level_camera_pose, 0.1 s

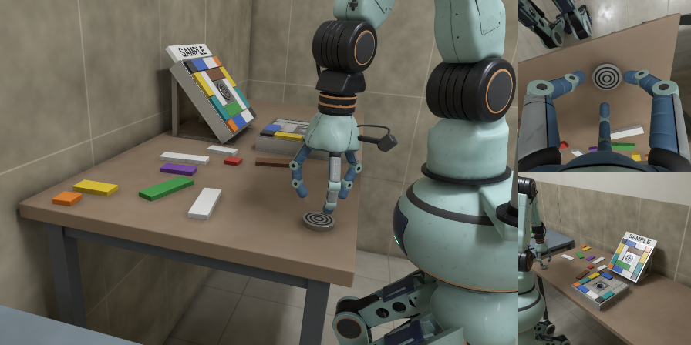R 133 272 619, 1 100 0, -87 1 -50, 64, tips 0 -40 146, 35 20 147, -35 20 147. Base. Camera 328, 2 36 93, 100 -6 0
R533568405501600500413501450064t500500500i500500500m500500500 B500500500

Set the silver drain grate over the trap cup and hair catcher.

R533568405501600500413500450064
